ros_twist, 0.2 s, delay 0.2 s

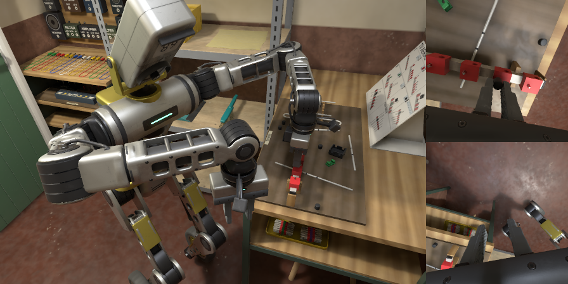R 455 -50 1010, 0 0 -100, -54 -84 0, 35. L 398 273 928, 0 0 -100, 45 -89 0, 14. Base. Camera 743 -359 1547, -60 52 -61, 68 73 -5

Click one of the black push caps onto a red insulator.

right_twist: {linear: {x: 0.000, y: 0.000, z: 0.000}, angular: {x: 0.00, y: 0.00, z: 0.00}}
right_gripper: {position: 0.035}
left_twist: {linear: {x: 0.000, y: 0.002, z: -0.033}, angular: {x: 0.00, y: 0.00, z: 0.00}}
left_gripper: {position: 0.000}
cmd_vel: {linear: {x: 0.000, y: 0.000}, angular: {z: 0.00}}
